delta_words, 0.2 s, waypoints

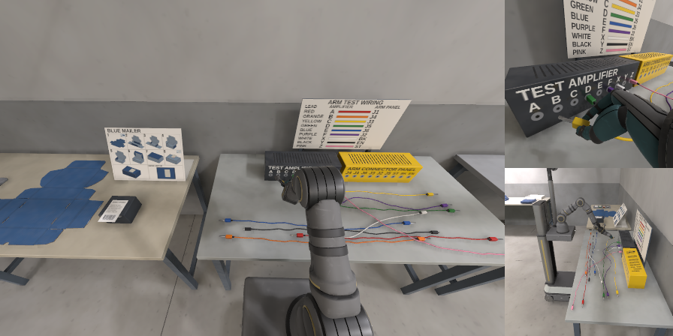R 165 688 589, -38 74 55, 83 0 56, 3, tips 13 28 105, 14 49 105, 6 38 53. Base. Camera 761, 0 70 71, 100 0 0

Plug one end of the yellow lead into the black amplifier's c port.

R right 12 up 5 away 1 tipnear 1 cw 23 tipright 1 close 3t501511497i501489496m500500500 B500500500
